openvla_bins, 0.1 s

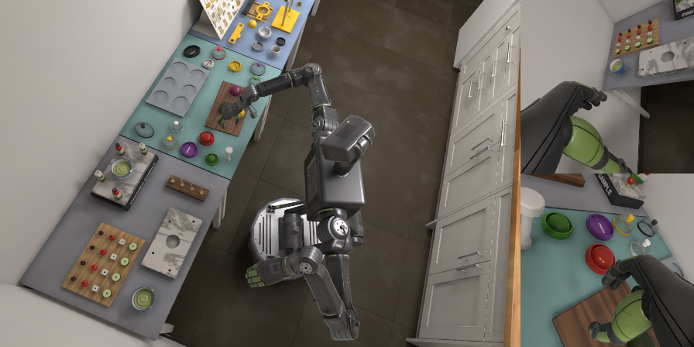R -157 -255 1765, -11 42 90, -94 24 -23, 56, tips 15 11 124, 24 82 125, 7 82 125, -10 40 66, -21 39 59. L 18 332 1186, -12 40 91, 98 -12 18, 96, tips 15 12 123, 21 -106 124, 4 -106 125, -13 -107 122, -28 -104 102. Base. Camera 1593, 12 -41 -91

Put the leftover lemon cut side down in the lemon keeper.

135 113 134 128 127 125 150 128 128 128 128 128 128 128 128 128 128 128 128 128 128 128 128 128 128 128 128 128 255 128 128 128 128 128 128 128 128 128 128 128 128 128 128 128 128 128 128
